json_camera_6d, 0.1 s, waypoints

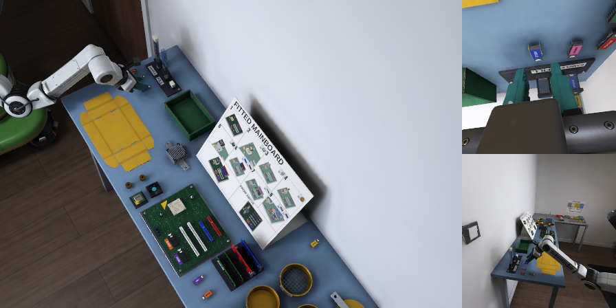R -341 -268 1921, 43 7 90, -61 -72 35, 31. Base. Camera 2425, 6 -48 -88
{"arm": {"position": [-0.341, -0.268, 1.921], "rotation": [-0.670, 0.694, 0.264, -0.606, -0.716, 0.346], "gripper": 0.031}, "base": [0.000, 0.000, 0.000]}

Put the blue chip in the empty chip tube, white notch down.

{"arm": {"position": [-0.339, -0.267, 1.924], "rotation": [-0.669, 0.695, 0.264, -0.606, -0.716, 0.347], "gripper": 0.031}, "base": [0.000, 0.000, 0.000]}
